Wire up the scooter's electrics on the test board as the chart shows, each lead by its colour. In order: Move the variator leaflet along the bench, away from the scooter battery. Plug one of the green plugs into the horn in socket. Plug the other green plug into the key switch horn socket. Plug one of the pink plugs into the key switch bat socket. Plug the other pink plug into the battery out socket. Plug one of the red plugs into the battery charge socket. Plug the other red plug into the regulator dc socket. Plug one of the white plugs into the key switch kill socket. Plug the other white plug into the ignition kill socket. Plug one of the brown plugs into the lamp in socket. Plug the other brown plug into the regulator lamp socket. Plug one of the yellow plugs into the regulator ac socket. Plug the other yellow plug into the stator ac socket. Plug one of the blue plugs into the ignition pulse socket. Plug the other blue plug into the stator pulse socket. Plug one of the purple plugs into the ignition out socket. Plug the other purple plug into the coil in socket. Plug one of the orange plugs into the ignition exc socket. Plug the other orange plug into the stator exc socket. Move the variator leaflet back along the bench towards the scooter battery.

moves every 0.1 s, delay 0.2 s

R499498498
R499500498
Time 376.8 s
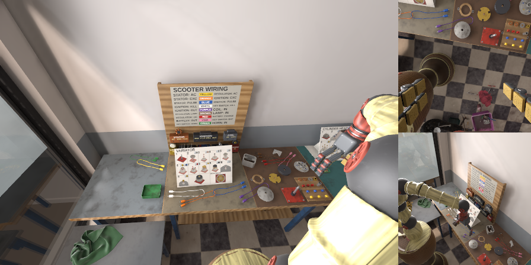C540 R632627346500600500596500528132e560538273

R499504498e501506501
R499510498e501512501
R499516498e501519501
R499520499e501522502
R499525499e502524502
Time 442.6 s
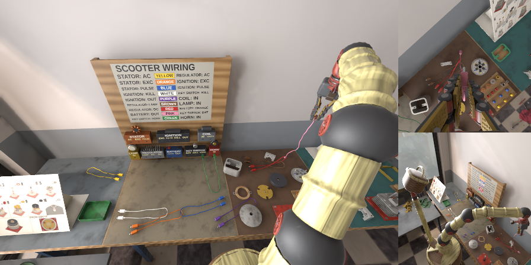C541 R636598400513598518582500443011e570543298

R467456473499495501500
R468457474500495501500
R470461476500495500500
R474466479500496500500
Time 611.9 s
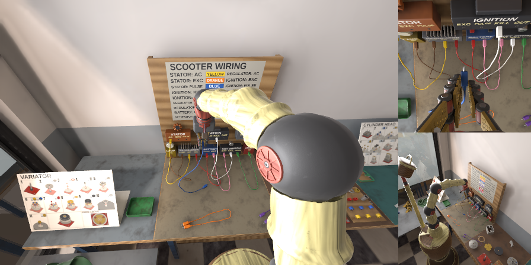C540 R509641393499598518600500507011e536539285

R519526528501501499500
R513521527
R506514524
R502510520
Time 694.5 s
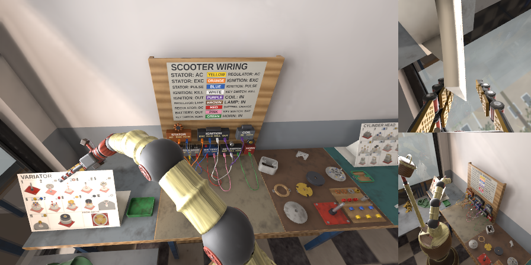C540 R351653352418546467506449414043e480576312

hold
R502498499500500500461
hold
hold
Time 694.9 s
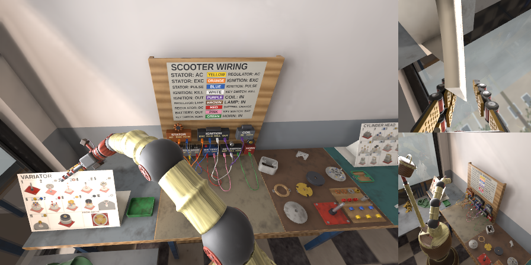C540 R351653352418546467506449414023e480576312

hold
hold
hold
R502497499500500500500
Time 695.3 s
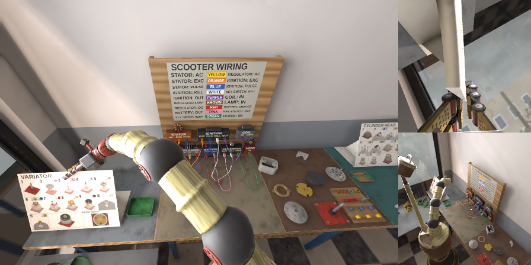C540 R351653352418547467506450414003e480576312

hold
hold
hold
hold
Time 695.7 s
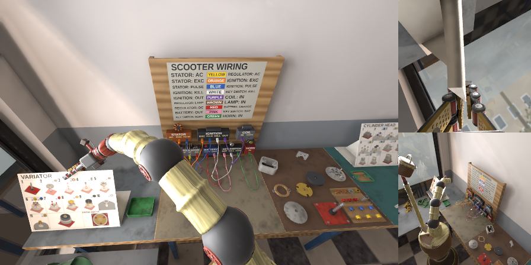C540 R351653352418547467506450414002e480576312

hold
hold
R502496498
hold
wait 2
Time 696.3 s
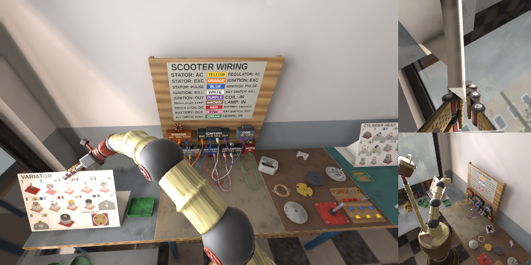C540 R351653352418547467506450414002e481576311

R502494499
R502490499
R502482499
R502475499
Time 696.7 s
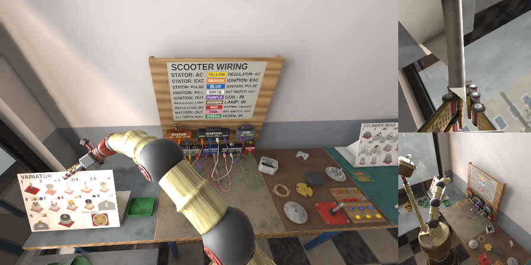C540 R351652351418547467506450414002e481575311

R504466499
R508463499
R516466499
R526473498
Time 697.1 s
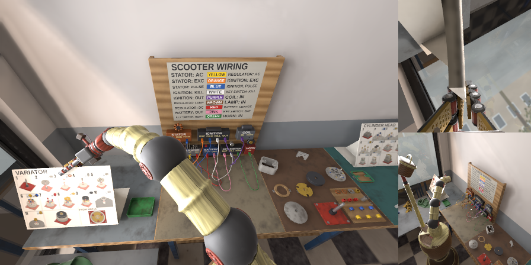C540 R352641351418547467506450414002e484570309

R538482499
R547490500
R552496501
R554498500
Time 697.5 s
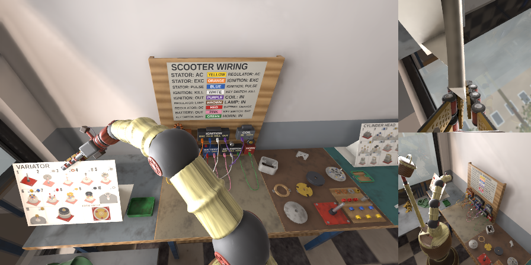C540 R368634352418547468506450414002e493561306

R554498500
R554498501
R554499500
R555499500
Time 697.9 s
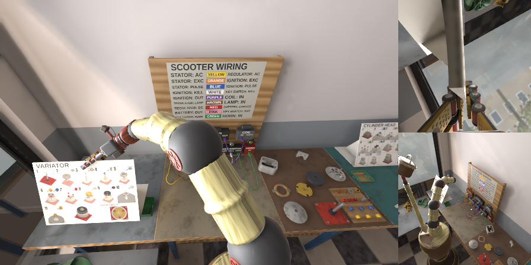C540 R388634352418547468506450414002e504554303

R555499500
R555498501
R554498501
R554499501
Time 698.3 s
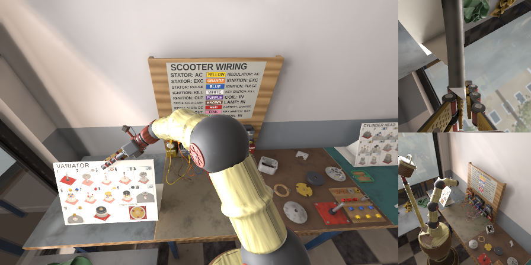C540 R407634353418547468506450414002e515549300

R554499501
R555499501
R555499500
R555499500
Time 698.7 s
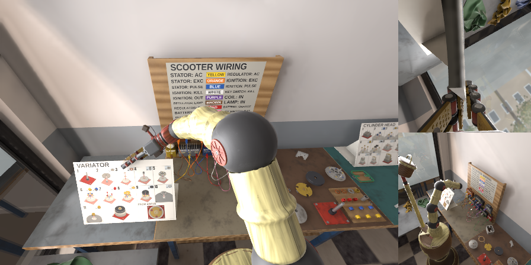C540 R428634354418547468506450414002e524546297

R554499501
R554499501
R554499501
R555499500
